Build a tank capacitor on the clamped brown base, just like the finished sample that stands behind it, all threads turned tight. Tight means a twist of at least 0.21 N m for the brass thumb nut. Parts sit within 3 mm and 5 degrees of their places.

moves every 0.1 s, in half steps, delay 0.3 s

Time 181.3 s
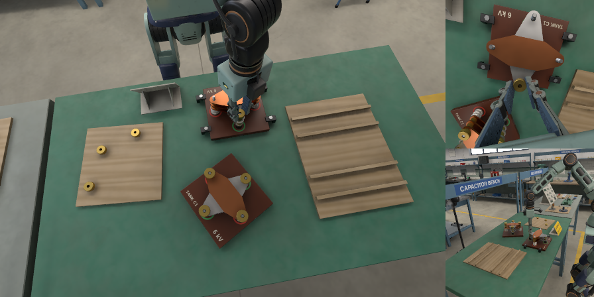C571 R511623319500600499581500558027e460501369

R502502499500616500500
R502502499500618500500
R502502499500618500500
R502502499500616500500
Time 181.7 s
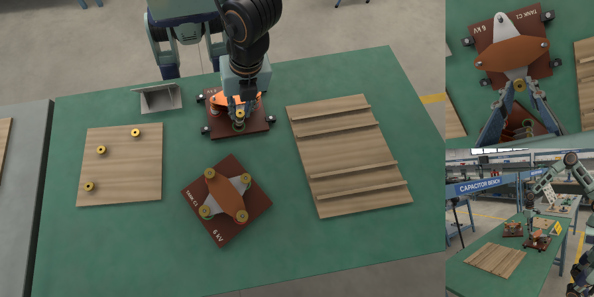C571 R511623319500600499600500492027e466499372

R500502497500616500500
R500502497500616500500
R500502497498618501500
R500502497498616501500
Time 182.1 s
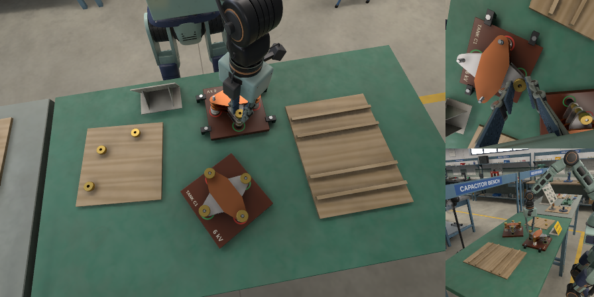C571 R511623319500600500566499425027e472497374

R499502496500616500500
R499502496500616500500
R499502496498618501500
R498502497498618501500
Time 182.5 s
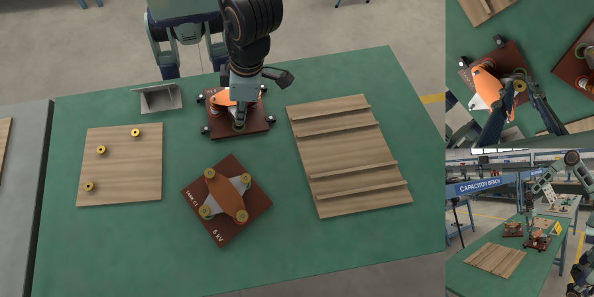C571 R511623318500600500473500404027e480496378

R498502497498616501500
R498502497498618501500
R498502497498618501500
R498502497498616501500
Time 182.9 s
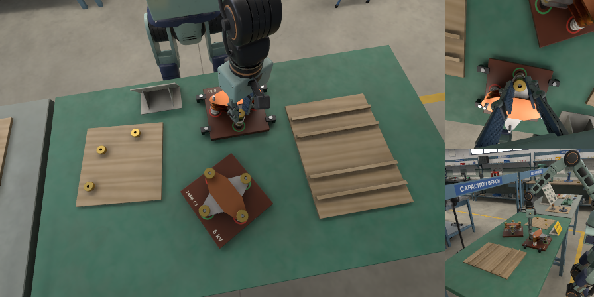C571 R511623318500600500413500451027e485496380

R498502497498616501500
R496502498498616501500
R496502498498616501500
R496502498498618501500
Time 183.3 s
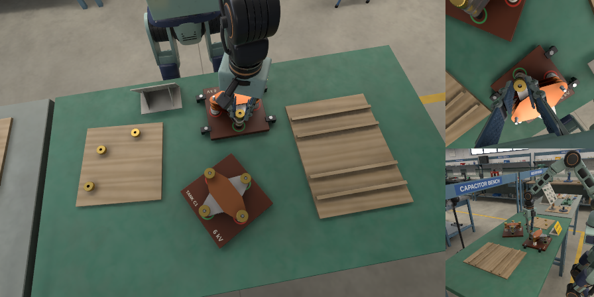C571 R511623318501600500412501547027e493497384

R496502498498618501500
R496502498498616501500
R496502498498616501500e542514516
R498500497500616500500
